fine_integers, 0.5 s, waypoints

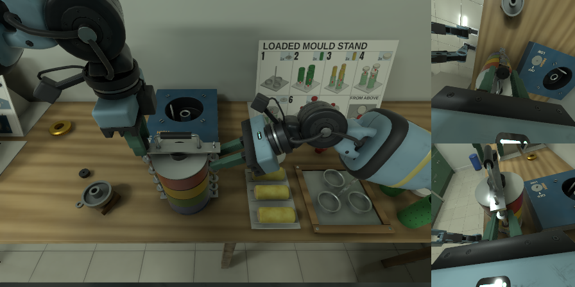R 432 -2 972, -1 86 -50, 100 1 1, 21. L 431 142 1033, 1 2 -100, 100 9 1, 34. Base. Head 0 50. Camera 186 0 1319, 64 0 -77, 0 -100 0
43228,-200,97185,-15769,-15975,-9098,2101,43081,14193,103309,-21100,-23151,-308,3370,0,0,0,6,8745

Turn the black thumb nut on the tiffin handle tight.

43262,-179,97207,-15807,-15961,-9135,1,43029,14199,103427,-23539,-20698,-326,0,-5,1,0,22,8743
